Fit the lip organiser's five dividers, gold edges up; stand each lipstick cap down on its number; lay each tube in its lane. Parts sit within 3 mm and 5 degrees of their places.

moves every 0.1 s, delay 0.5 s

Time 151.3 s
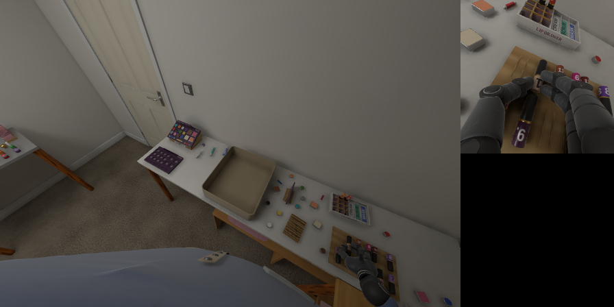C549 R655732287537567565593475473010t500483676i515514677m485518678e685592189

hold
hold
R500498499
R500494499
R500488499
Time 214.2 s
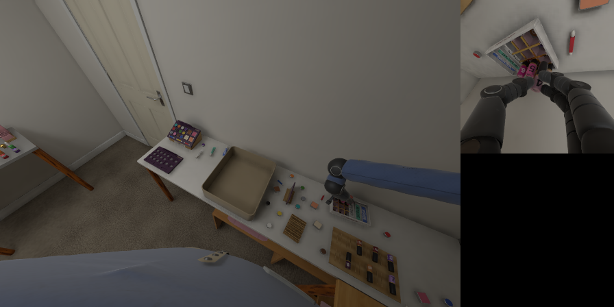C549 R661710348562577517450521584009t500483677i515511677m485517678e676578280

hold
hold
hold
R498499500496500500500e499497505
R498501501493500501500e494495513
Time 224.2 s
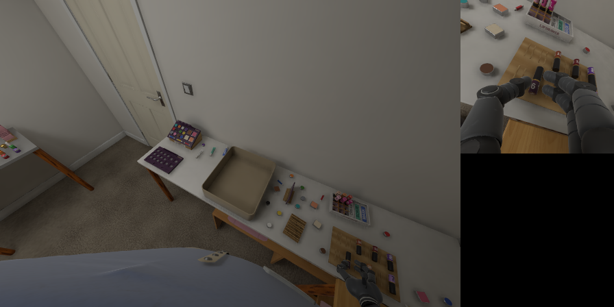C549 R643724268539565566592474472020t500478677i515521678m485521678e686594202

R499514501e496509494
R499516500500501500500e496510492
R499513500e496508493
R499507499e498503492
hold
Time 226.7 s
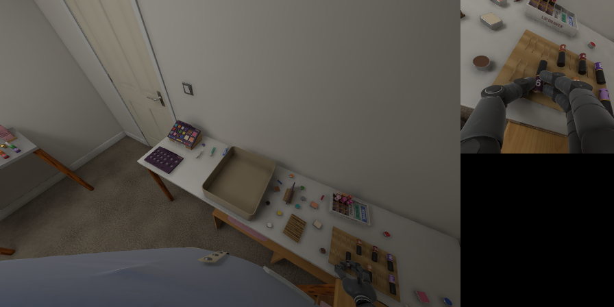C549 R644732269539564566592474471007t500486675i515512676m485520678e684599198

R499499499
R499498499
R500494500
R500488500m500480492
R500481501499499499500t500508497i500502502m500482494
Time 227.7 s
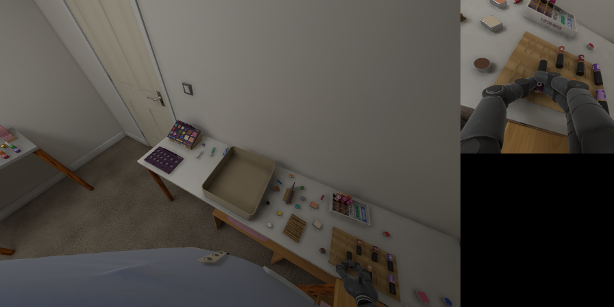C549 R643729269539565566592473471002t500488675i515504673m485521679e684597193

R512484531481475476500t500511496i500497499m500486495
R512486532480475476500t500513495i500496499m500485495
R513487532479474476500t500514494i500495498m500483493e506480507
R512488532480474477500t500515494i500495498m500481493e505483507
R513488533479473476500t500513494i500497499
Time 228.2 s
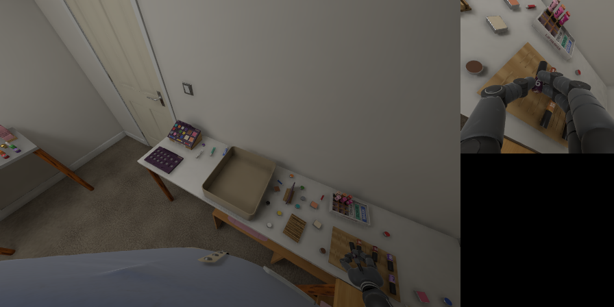C549 R648718279541567562584446503007t500485676i515509675m485519678e687588191

R512490532479473477500t500512495i500499500m500482493
R512491532479473478500t500510496i500501501m500483494
R512492531479474479500t500509497i500502501m500485495
R512492532478473479500t500508497i500503501
R511493531478473480500t500507497i500504501m500486495e504491520
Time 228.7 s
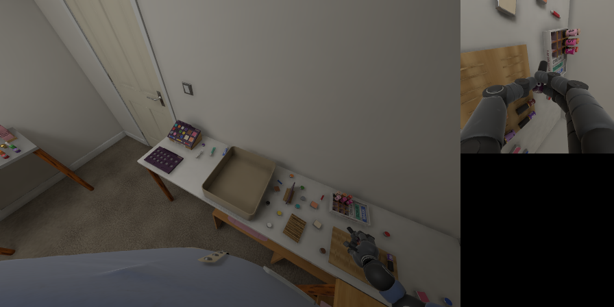C549 R655712295543570557541429557002t500488675i515503673m485520679e689580194

R512493532478473480500t500505498m500488496e504493523
R512494532478473481500t500504498i500503501e503496525
R512496531477472481500m500487495e502499528
R512496531477473482500t500506497i500501500m500486495e501500532
R511497528479475483500t500509497i500499500m500486495e500500533
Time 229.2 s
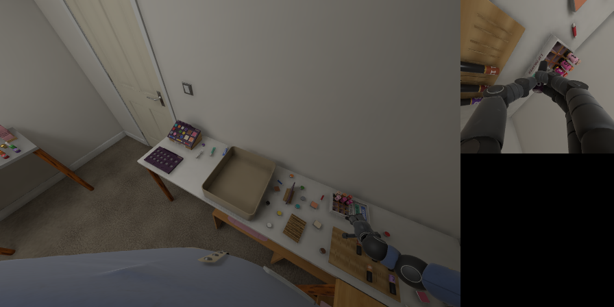C549 R662709312545573551479453586003t500487676i515505674m485521679e691576199

R508498524483479486500t500511495i500497499m500485494
R505500517487485490500t500512495i500496499m500484494
R503500509492491495500
R500501504496495498500t500510496i500499500
R499503501t500508497i500502500m500487495
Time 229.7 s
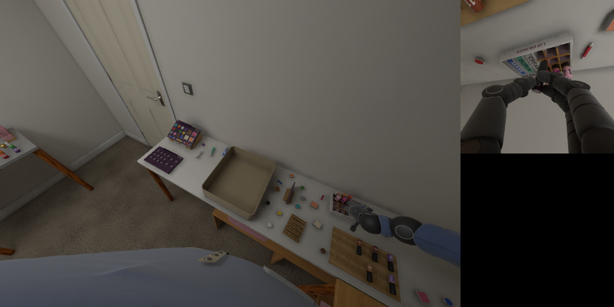C549 R669707328547576545430501571006t500486676i515508675m485519678e692574213

R499504500500500499500t500503499i500505502m500490497
Rt500502500i500506503m500492498
Ri500505502m500491497
Rt500503499
Rm500493497
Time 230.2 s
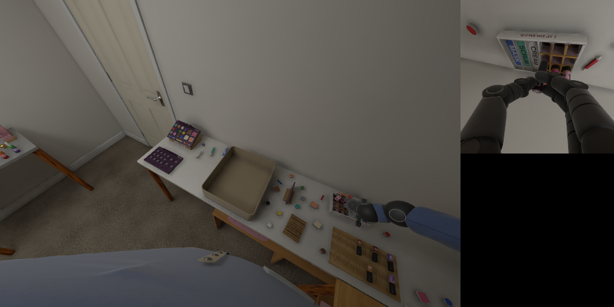C549 R672708334547578542418521553003t500486676i515505674m485520678e692574223

Ri500502500m500494498
hold
Ri500501500
Rt500505498i500499500m500493498
hold
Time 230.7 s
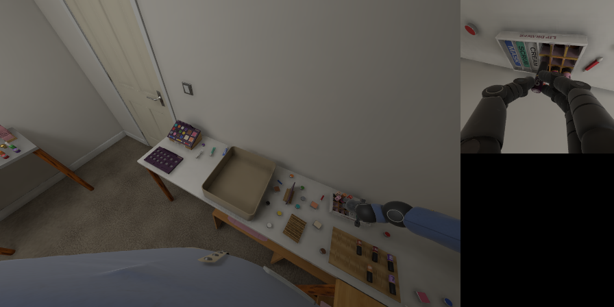C549 R672710334548577542418522553008t500484677i515511677m485519678e692575224

Rm500492498
Rt500505498
hold
hold
Rt500504498m500493497
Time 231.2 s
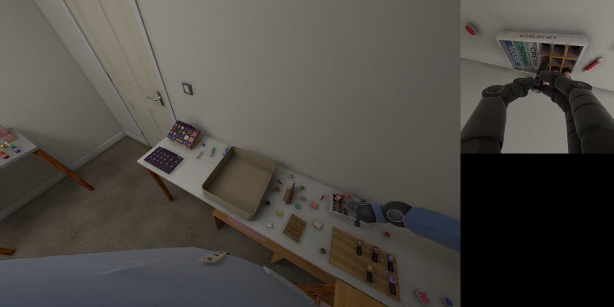C549 R672710334548577542418522554009t500484677i515512677m485519678e692575224

hold
Ri500501500
Ri500500501
Rt500506498i500499500m500492497
Ri500498499m500491497
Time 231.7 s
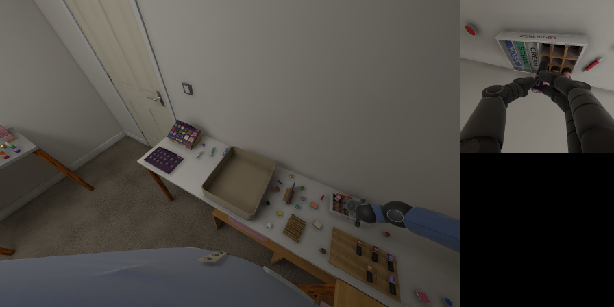C549 R672710334548577542418522554008t500485677i515511677m485519679e692575224

Rt500507498
Rt500506498
hold
Rt500505498i500501500m500492497
R498500499
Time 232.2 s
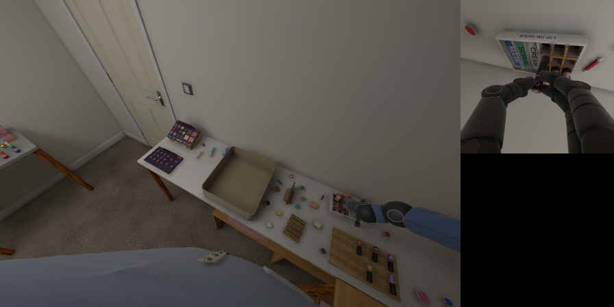C549 R672710334548577542418522554008t500485677i515511677m485519678e692575224

R498507499499500499500
R499514499498500499500
R499519499
R499519499
R499514499
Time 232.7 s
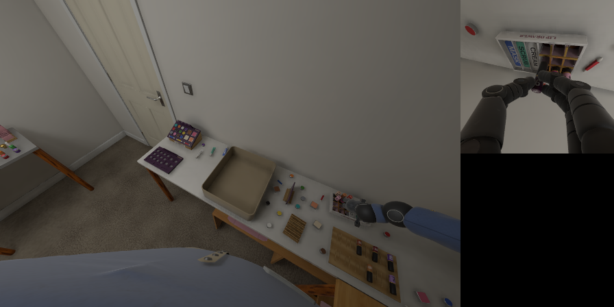C549 R672710334548577542418522554007t500485677i515510676m485519678e692575224

R498508499e499503505
R498504499e500500504
hold
R499500500
hold
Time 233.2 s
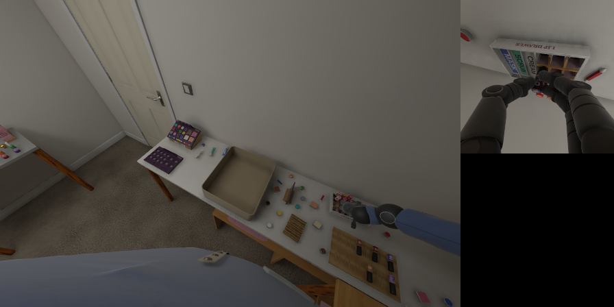C549 R673718334549578540419523553008t500485677i515511676m485519678e691579227

hold
Rt500508497i500498500m500490497
Rt500509496i500497499
Rt500504499i500499500m500495499
Rt500499500i500501500m500500499
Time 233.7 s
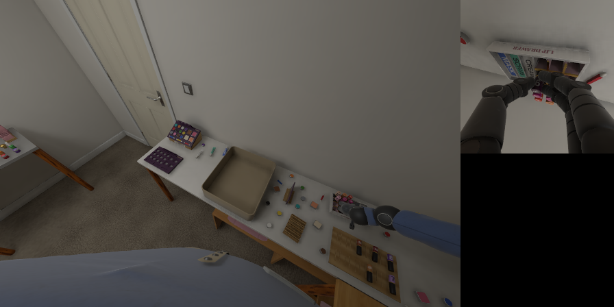C549 R672721334549577541419523553008t500485677i515511676m485519678e690580229

Rt500498501i500504501m500501500
Rt500497500i500505501m500503500
Rt500496500i500506500m500504500
Ri500504500
Rt500496500i500504501m500501500
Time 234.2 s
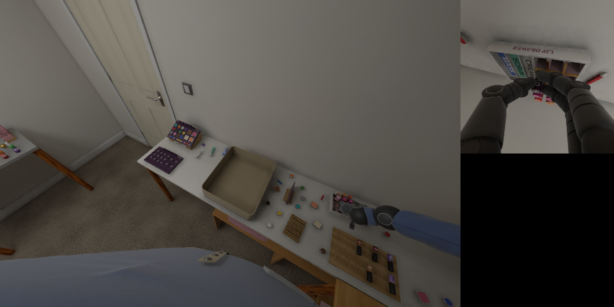C549 R672721334549577541419523553007t500485677i515509676m485519678e690580229

Ri500504502m500498500
Rm500497500
Ri500503501
R499495499
R499490499
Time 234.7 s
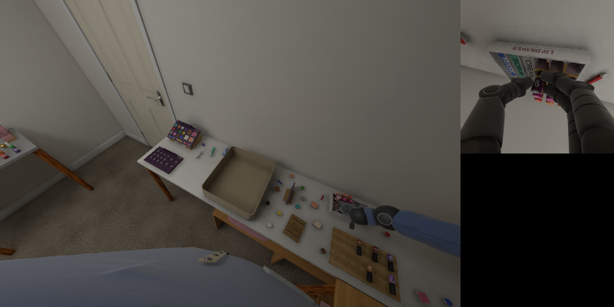C549 R672721334548578540419523553017t500480677i515515676m485523678e690580229

R498484499i500501500
R498481500
R499483500
R499489500
R499495499
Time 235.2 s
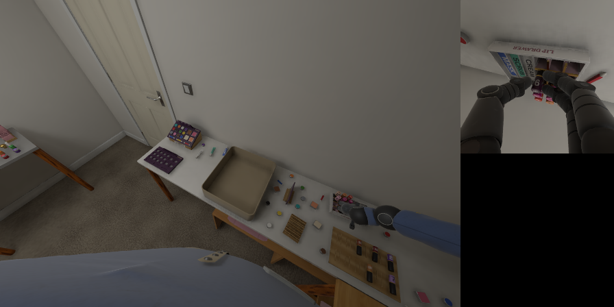C549 R672720334548578541419523553020t500478677i515520678m485521678e690580229

hold
hold
hold
hold
hold
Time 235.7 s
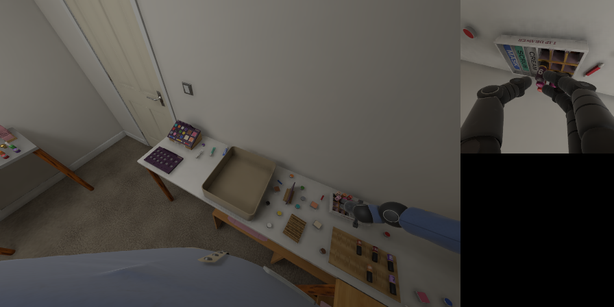C549 R672713334548578541418523553020t500478677i515520678m485521678e691577226

hold
hold
hold
hold
hold
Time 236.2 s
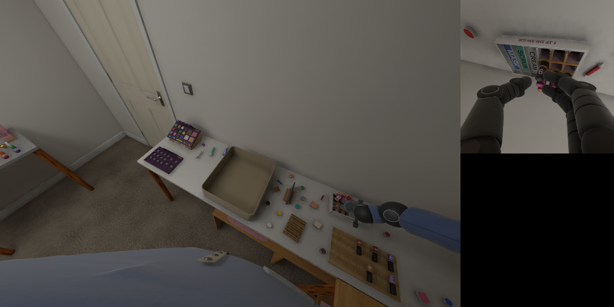C549 R672713334548578541419523553020t500478677i515520678m485521678e691577226

hold
hold
hold
hold
hold
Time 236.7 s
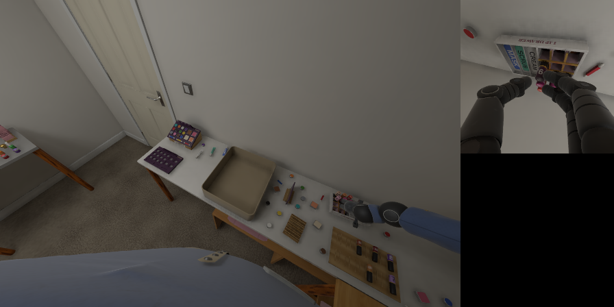C549 R672713334548578541419523553020t500478677i515520678m485521678e691577226

hold
hold
hold
hold
hold
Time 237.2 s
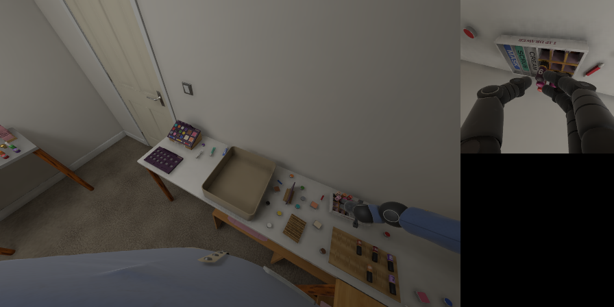C549 R672713334548578541419523553020t500478677i515520678m485521678e691577226

hold
hold
hold
hold
hold
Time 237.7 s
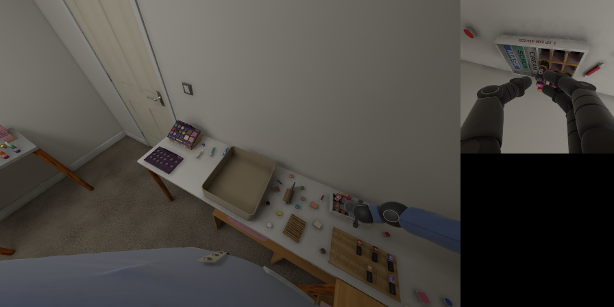C549 R672713334548578541419523553020t500478677i515520678m485521678e691577226

hold
hold
hold
hold
hold
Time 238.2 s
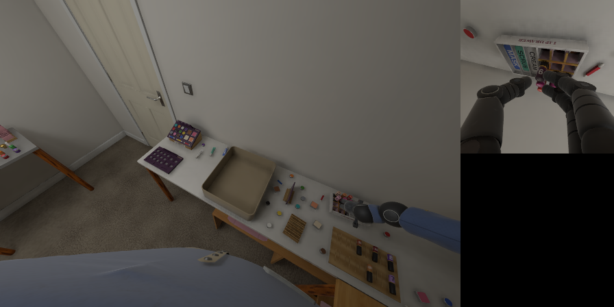C549 R672713334548578541419523553020t500478677i515520678m485521678e691577226

hold
hold
hold
hold
hold
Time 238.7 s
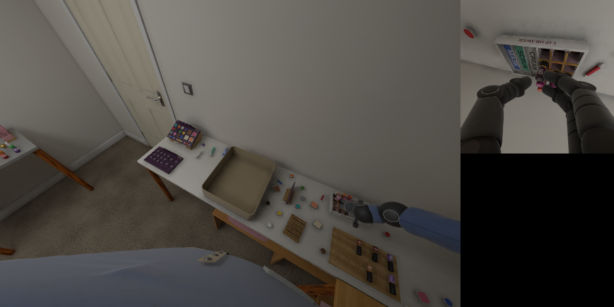C549 R672713334548578541419523553020t500478677i515520678m485521678e691577226

hold
hold
hold
hold
hold
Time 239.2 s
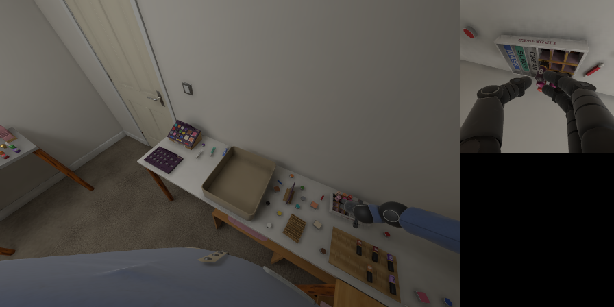C549 R672713334548578541419523553020t500478677i515520678m485521678e691577226

hold
hold
hold
hold
hold
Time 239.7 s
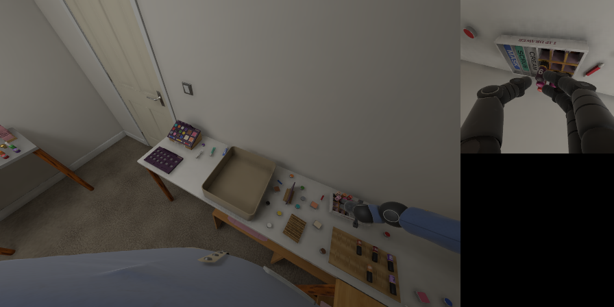C549 R672713334548578541419523553020t500478677i515520678m485521678e691577226

hold
hold
hold
hold
hold
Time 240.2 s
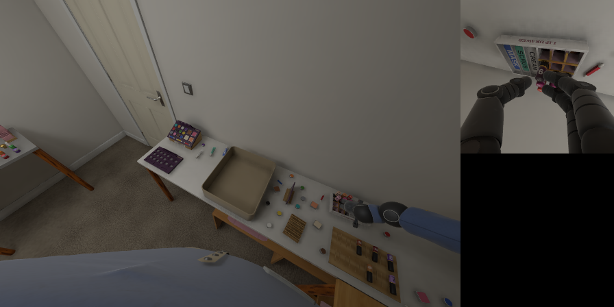C549 R672713334548578541419523553020t500478677i515520678m485521678e691577226

hold
hold
hold
hold
R500494497499498500500t500496500i500505500m500504500
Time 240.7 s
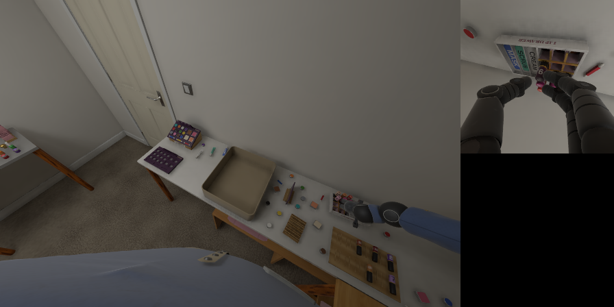C549 R672713334548578541419523553020t500478677i515520678m485521678e691577226

R502490492496496499500t500487500i500513500m500513500
R509490480489489499500t500479500i500521500m500521500
R515493468483481499500t500475500i500526500m500526500
R520497458479476500500t500481500i500520500m500520500
R521501453478473500500e503478466
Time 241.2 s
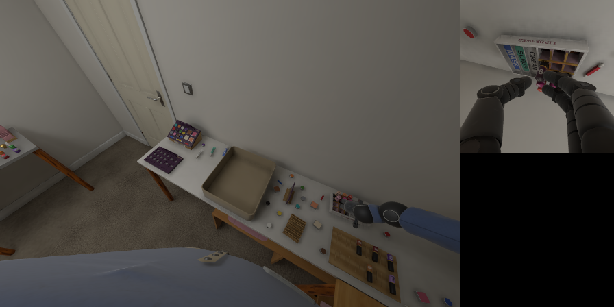C549 R672713334548578541418523553020t500478677i515520678m485521678e691577226

R522504453479471501500
R522506454480471502500
R522508454481470503500
R522509455482470504500
R521510453483469505500
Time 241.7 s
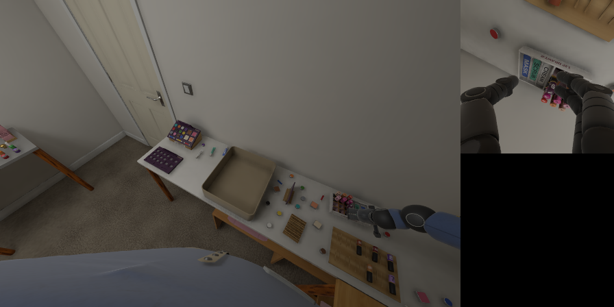C549 R679711319538586533408533520075t500450677i515548678m485548678e693570214

R521510454484469506500
R521510455486469507500
R520510458488470507500
R516510466491475506500
R512509474493481505500
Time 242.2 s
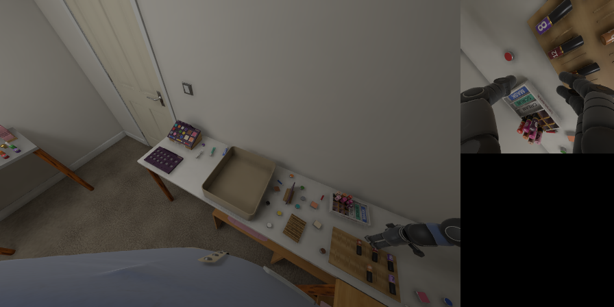C549 R690716295520596518413525458080t500448677i515551678m485551678e692562198

R507507484496489503500
R503506492498495502500
R500503497
hold
hold
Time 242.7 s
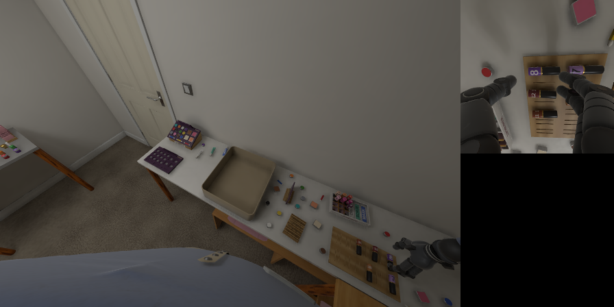C549 R699722274502600503444504417080t500448677i515551678m485551678e691560192

hold
hold
hold
hold
hold
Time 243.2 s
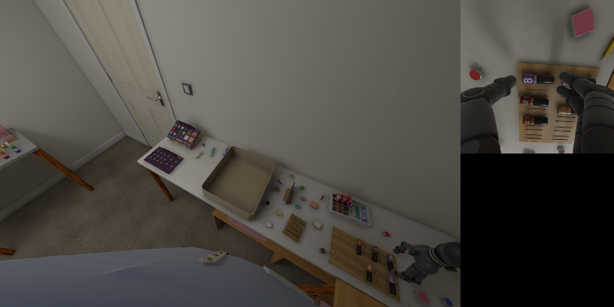C549 R701725271500600500450500413080t500448677i515551678m485551678e691561193

hold
hold
hold
hold
hold
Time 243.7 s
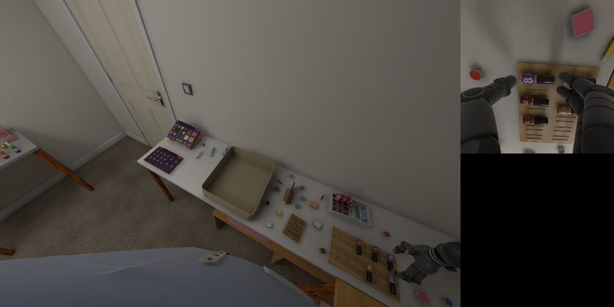C549 R701725271500600500450500414080t500448677i515551678m485551678e691561193

hold
hold
hold
hold
hold
